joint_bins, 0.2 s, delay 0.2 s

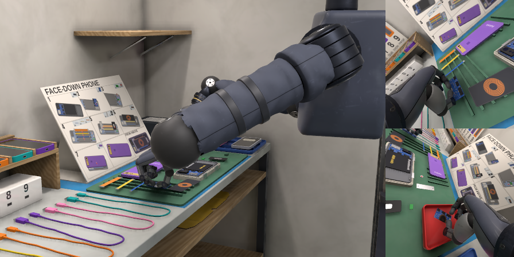R joints 21 49 -7 83 79 -74 -49, 539 -398 891, 4 4 -100, 68 73 5, 6, tips 18 32 106, 18 62 108, 6 44 74, -10 40 66, -21 39 60. L joints 60 33 -87 115 24 -76 76, 488 47 876, 3 -2 -100, -98 18 -3, 0, tips 18 -35 106, 19 -54 108, 6 -45 63, -10 -43 56, -22 -42 51. Torso joints 731. Base. Camera 54 1215 1291, 27 -94 -20, -96 -27 0

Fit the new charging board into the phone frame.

128 128 128 128 128 128 128 17 128 128 128 128 128 128 128 128 128 128 128 128 128 128 128 128 128 128 128 128 128 128 0 128 128 128 128 128 128 128 128 128 128 128 128 128 128 128 128 128 128 128
